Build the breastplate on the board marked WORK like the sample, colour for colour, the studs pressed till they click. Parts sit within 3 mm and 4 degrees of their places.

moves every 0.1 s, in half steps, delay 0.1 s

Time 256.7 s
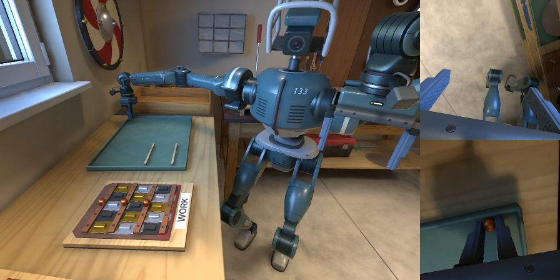C527 R390608522499600500497500600017e466551527 L575553338500600499417500556110e647510357

R509446483
R517438463
R533446436
R544464414
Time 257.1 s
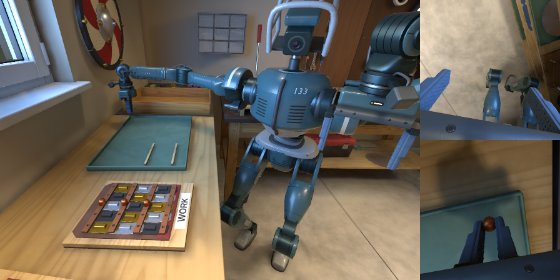C527 R394595514499600500497500600017e468550529 L575553338500600499417500556110e647510357

R550480402500500497500
R552492397
R552500397
R554500398
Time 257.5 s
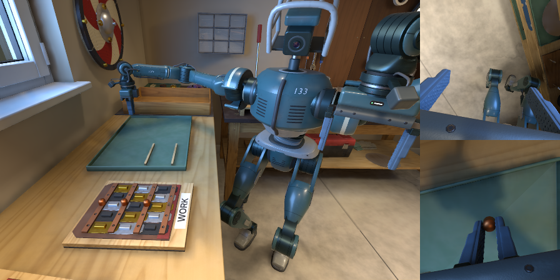C527 R403592496500600501497499600017e469549531 L575553338500600499417500556110e647510357

R552500397
R551502398
R552502397
R551500398
